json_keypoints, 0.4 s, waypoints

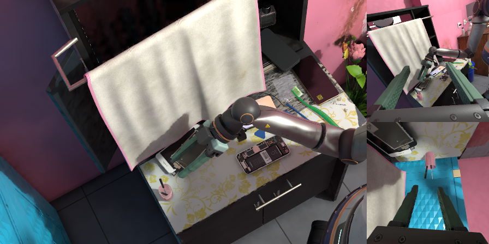R 547 -127 130, 62 55 -56, -59 80 12, 42. L 403 156 350, 5 -100 -7, -97 -3 -24, 80. Camera 221 357 1518, 23 -39 -89, -95 -29 -12
{"right": {"points": [472.0, -193.0, 197.3, 564.8, -152.2, 125.9, 528.2, -102.7, 133.7]}, "left": {"points": [397.4, 276.0, 358.2, 354.9, 154.9, 337.8, 451.9, 158.0, 361.9]}}

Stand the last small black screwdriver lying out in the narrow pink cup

{"right": {"points": [455.1, -208.9, 238.4, 558.9, -183.0, 164.6, 500.0, -103.7, 176.8]}, "left": {"points": [397.4, 275.9, 358.2, 354.8, 154.8, 337.8, 451.8, 158.0, 361.9]}}
